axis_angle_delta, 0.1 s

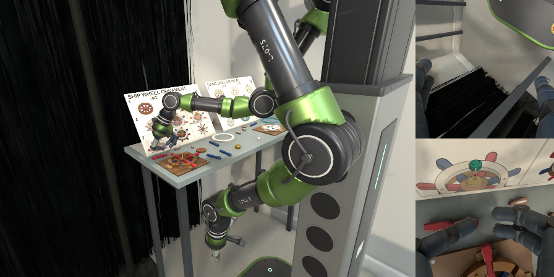R 574 103 833, 34 -26 -90, -6 -96 26, 18, tips 0 -18 129, 12 17 131, -12 17 131. L 177 138 618, 34 -60 -72, -17 71 -68, 126, tips 0 75 145, 12 -74 147, -12 -74 147. Base. Camera -269 586 1225, 71 -62 -35, -67 -74 -4

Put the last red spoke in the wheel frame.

right position: 1.2 -0.3 -1.9; rotation: -0.32 0.65 -0.69 0.1; thumb: 0.0 0.0 0.0; index: 0.0 -0.1 0.0; middle: 0.0 0.0 0.0
left position: 0.0 0.0 0.0
base: 0.0 0.0 0.0
